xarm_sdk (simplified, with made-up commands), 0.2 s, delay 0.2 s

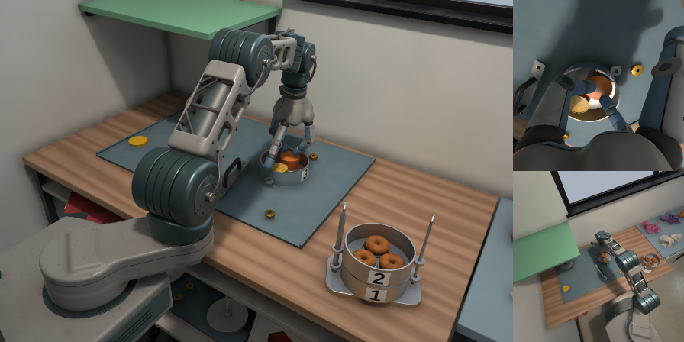R 687 -39 69, 0 0 -100, 4 -100 0, 15, tips 0 -19 155, 122 0 140, 0 16 154, -122 0 140. Base. Camera -223 -524 667, 70 46 -55, 56 -83 2
arm.set_servo_cartesian([686.5, -39.0, 68.6, -179.9, -0.1, 2.2])
arm.set_gripper_position(81)
arm.move_thumb(0.0, -18.5, 155.4)
arm.move_index(122.0, 0.0, 139.9)
arm.move_middle(0.0, 15.8, 153.9)
arm.move_ring(-122.1, 0.0, 139.8)
base.move(0.0, 0.0, 0.0)

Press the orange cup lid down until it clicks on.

arm.set_servo_cartesian([686.5, -39.0, 58.2, -179.9, -0.1, 2.2])
arm.set_gripper_position(154)
arm.move_thumb(0.0, -24.3, 157.9)
arm.move_index(123.7, 0.0, 138.4)
arm.move_middle(0.0, 23.7, 158.0)
arm.move_ring(-123.8, 0.0, 138.3)
